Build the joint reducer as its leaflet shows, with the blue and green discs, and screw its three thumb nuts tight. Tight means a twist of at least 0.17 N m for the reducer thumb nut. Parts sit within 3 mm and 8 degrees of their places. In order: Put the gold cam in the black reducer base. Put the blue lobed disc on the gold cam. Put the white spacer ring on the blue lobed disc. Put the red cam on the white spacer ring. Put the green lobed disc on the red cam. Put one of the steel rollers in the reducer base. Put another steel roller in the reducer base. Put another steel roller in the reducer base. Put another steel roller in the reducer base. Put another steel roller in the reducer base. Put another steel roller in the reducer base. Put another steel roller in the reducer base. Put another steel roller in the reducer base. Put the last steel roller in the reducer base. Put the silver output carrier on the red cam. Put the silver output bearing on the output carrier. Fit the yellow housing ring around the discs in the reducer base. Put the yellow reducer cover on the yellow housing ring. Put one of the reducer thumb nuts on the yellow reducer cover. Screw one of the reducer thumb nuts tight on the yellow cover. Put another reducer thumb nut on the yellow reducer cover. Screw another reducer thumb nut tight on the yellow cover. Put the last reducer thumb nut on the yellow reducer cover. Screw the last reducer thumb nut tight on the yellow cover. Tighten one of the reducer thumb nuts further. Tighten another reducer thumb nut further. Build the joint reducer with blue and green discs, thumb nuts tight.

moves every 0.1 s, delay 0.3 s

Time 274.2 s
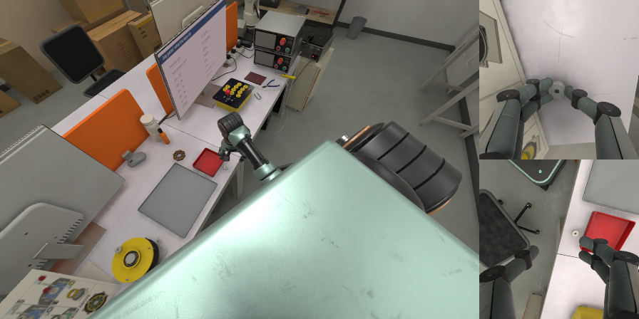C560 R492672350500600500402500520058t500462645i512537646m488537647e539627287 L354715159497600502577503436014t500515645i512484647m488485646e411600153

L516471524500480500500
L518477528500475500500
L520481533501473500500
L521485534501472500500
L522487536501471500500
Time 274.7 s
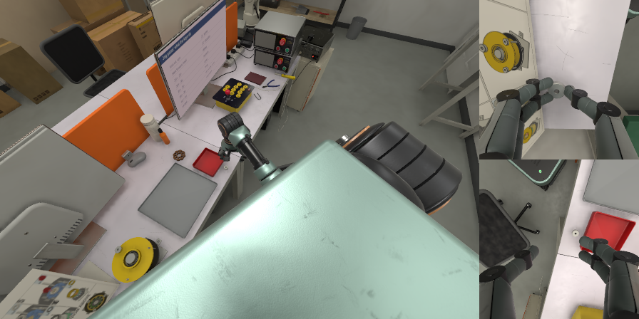C560 R492672350500600500402500520058t500462645i512537646m488537647e539627288 L359699167496600501588504452013t500515645i512484647m488485646e406581143

L524487539500470500500
L526485543500468500500
L528485546500465500500
L529485548501463500500
L529484549501463500500
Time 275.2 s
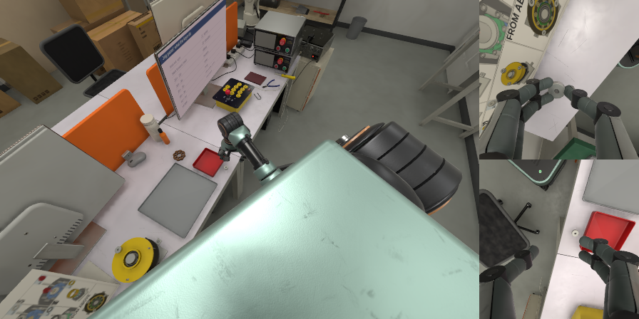C560 R492672350500600501402500520058t500462645i512537646m488537647e539627287 L371692187496600499600504504013t500515645i512483647m488486646e402574142

L530483550500462500500
L530484550500462500500
L531484551500462500500
L530484550500462500500
L530484550500463500500
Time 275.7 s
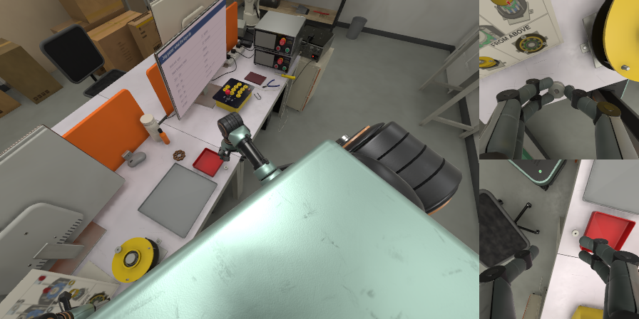C560 R492672350500600501402500520058t500462645i512537646m488537647e539627287 L386684214497600498574504567013t500515645i512483647m488486646e414593145

L531484551500463500500
L530486549500463500500
L529491547500463500500
L526498542500465500500
L521509533500474500500
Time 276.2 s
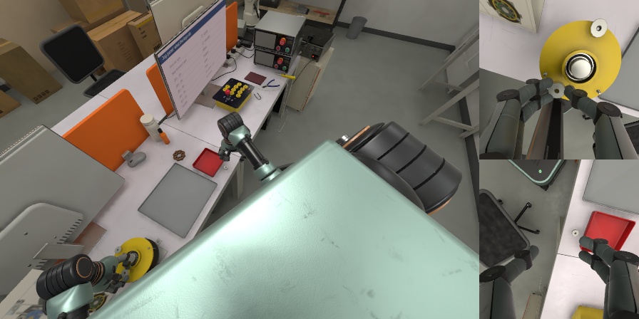C560 R492672349500600501402500520058t500462645i512537646m488537647e539627287 L402675242499600497512503599014t500515645i512483647m488485646e440623172

L513519521500486500500
L507520510500493500500
L502514502
L500507499
hold
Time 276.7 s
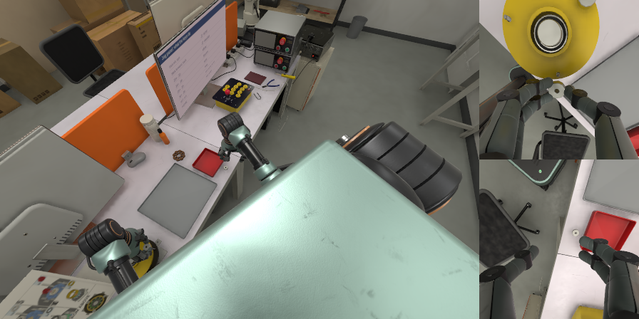C560 R492672349500600500402500520058t500462645i512537646m488537647e539627286 L412679259501600496466504594014t500515645i512484647m488485646e461628199

hold
L501499499
L500499498
L498500498500500501500
L496500497500500502500
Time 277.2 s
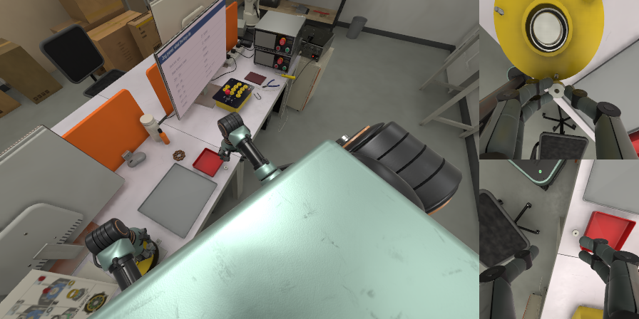C560 R492672349500600500402500520058t500462645i512537646m488537647e539627287 L413682260501600496465504594014t500515645i512484647m488485646e462628200

L496500496
L496500496500500502500
L497500497
L498501497501500501500
L499503498
